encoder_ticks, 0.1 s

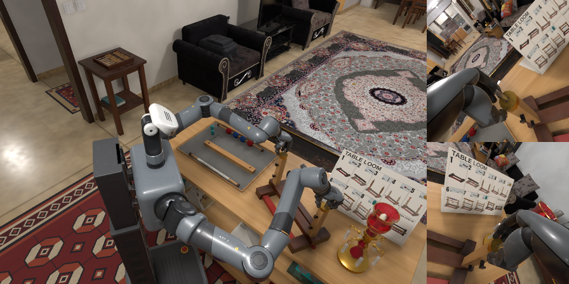R joints 61 67 -44 102 58 -83 56, 665 -274 293, -1 0 -100, 98 -21 -1, 29, tips 19 24 123, 25 68 124, 6 72 124, -14 43 56. L joints 87 48 -70 100 60 -88 83, 651 59 293, 0 1 -100, -97 -24 0, 23, tips 17 -27 123, 25 -67 125, 6 -66 125, -13 -40 67. Torso joints 571. Base. Camera 3 -766 1223, 25 70 -66, 95 -32 2
2746,2813,1548,3206,2712,1099,2680,29,19,24,123,25,68,124,6,72,124,-14,43,56,3040,2596,1247,3181,2730,1045,2992,23,17,-27,123,25,-67,125,6,-66,125,-13,-40,67,571,0,0,2048

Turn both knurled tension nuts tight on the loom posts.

2747,2812,1547,3205,2710,1096,2687,14,26,51,114,25,59,122,6,57,119,-13,42,57,3041,2594,1247,3180,2730,1044,2992,42,18,-14,123,26,-78,124,6,-78,125,-13,-40,67,571,0,0,2048
